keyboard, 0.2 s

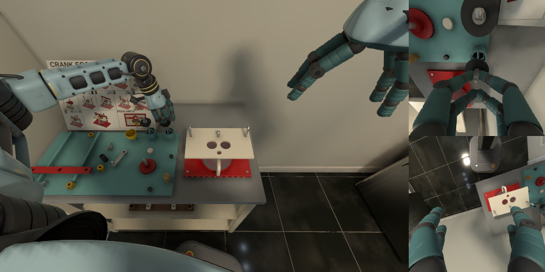R 219 164 221, 0 100 0, -95 0 30, 112, tips 19 -66 131, 19 66 131, -19 66 131, -19 -66 131. L -141 447 448, 25 97 1, -1 0 100, 2, tips 19 8 130, 19 -10 131, -19 -5 130, -19 5 130. Base. Camera 584, 0 78 63, 100 0 0

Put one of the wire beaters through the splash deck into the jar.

L> r10 x2
